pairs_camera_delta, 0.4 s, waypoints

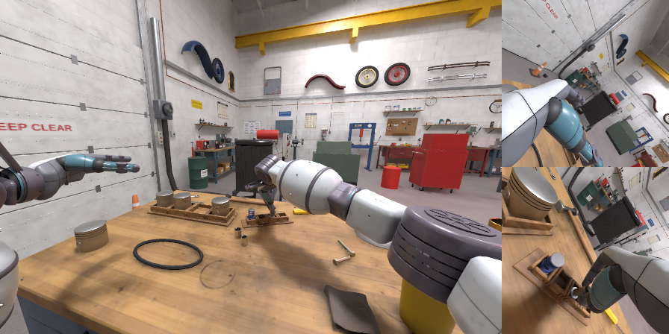R 97 194 784, 34 91 26, -22 -19 96, 4, tips 22 40 153, 24 74 155, 9 56 79. L -339 -6 461, 74 -4 67, 67 13 -73, 119, tips 21 13 152, 30 -130 154, 6 -130 154. Camera 410, 0 -98 -19

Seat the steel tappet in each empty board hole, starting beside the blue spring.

R: position x=+0 y=+10 z=+2 grip=-4 thumb thumb_x=+2 thumb_y=+13 thumb_z=-4 index index_x=+2 index_y=-13 index_z=-4 middle middle_x=+0 middle_y=-1 middle_z=+1 | L: position x=+0 y=+0 z=+0
